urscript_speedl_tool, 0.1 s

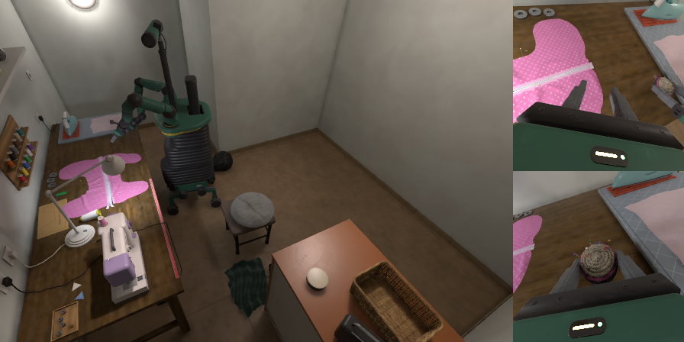R -1223 1369 2006, -80 53 -30, -35 0 94, 70. L -1127 1239 1725, -65 75 8, 8 -3 100, 50. Base. Camera 2211, 3 67 74, 100 -4 0

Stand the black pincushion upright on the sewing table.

speedl(in_tool([0.066, -0.042, 0.096, 0.49, 0.00, -0.38]), a=5) # right
rq_move(98) # right
speedl(in_tool([0.110, 0.080, 0.102, -0.49, 0.20, 0.49]), a=5) # left
rq_move(139) # left
set_base([0.000, 0.000, 0.00])
